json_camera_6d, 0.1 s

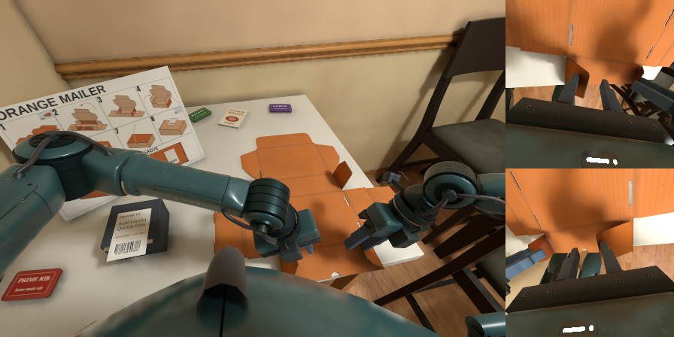R 233 165 473, -36 67 65, 93 16 34, 40. L 95 175 461, 36 60 72, 92 -34 -17, 40. Base. Head -6 47. Camera 527, 0 -68 -73
{"right": {"position": [0.233, 0.165, 0.473], "rotation": [-0.128, -0.725, 0.677, 0.926, 0.157, 0.344], "gripper": 0.040}, "left": {"position": [0.095, 0.175, 0.461], "rotation": [-0.143, -0.726, 0.673, 0.923, -0.344, -0.175], "gripper": 0.040}, "base": [0.000, 0.000, 0.000], "head": [-0.098, 0.821]}

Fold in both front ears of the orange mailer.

{"right": {"position": [0.225, 0.178, 0.486], "rotation": [-0.128, -0.728, 0.674, 0.895, 0.207, 0.394], "gripper": 0.028}, "left": {"position": [0.101, 0.187, 0.476], "rotation": [-0.143, -0.727, 0.671, 0.891, -0.390, -0.232], "gripper": 0.028}, "base": [0.000, 0.000, 0.000], "head": [-0.096, 0.820]}
